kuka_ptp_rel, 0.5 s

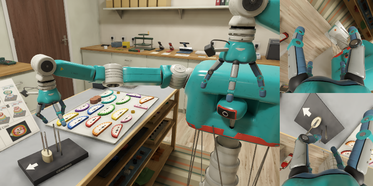R joints 73 70 -31 37 -116 110 -4, 511 -629 182, -1 0 -100, -96 28 1, 40, tips 0 -27 123, 96 0 108, 0 27 123, -92 0 112. L joints 126 21 -62 58 -67 114 -17, 423 -19 375, -1 0 -100, 0 -100 0, 126, tips 0 73 123, 73 0 123, 0 -73 123, -73 0 123. Torso joints 335. Base. Camera 991 -16 550, -84 -41 -35, -44 90 1

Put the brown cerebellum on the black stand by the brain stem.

R: PTP_REL {A1 2.16, A2 -1.72, A3 -1.37, A4 -3.95, A5 -1.51, A6 -0.85, A7 -1.73}
R: GRIP(40.4)
L: PTP_REL {A1 -0.28, A2 -0.67, A3 -0.43, A4 -2.06, A5 -0.56, A6 0.11, A7 -1.72}
SET_base({forward -80.8, left 0.0, turn_left -0.01})
